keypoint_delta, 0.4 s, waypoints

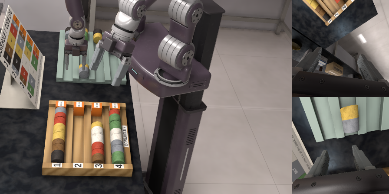R -171 1129 1748, 0 100 -1, 99 0 11, 61. L -25 786 1191, -28 92 -28, 71 0 -71, 94. Base. Camera 2080, 7 58 81, 99 -13 0

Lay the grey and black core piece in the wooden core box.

R472500647499499505499500505 L500500501501499499500500499 B500500500
